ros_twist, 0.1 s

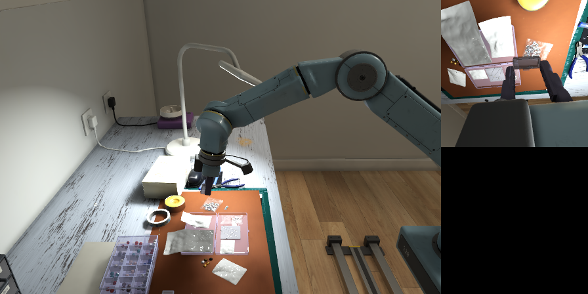R 704 -104 92, 15 1 -99, 7 -100 0, 39. Camera 628 643 593, 5 -89 -45, -100 -4 -3

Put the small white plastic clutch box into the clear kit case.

twist: {linear: {x: -0.125, y: 0.187, z: -0.023}, angular: {x: 0.02, y: 0.03, z: -0.11}}
gripper: {position: 0.034}
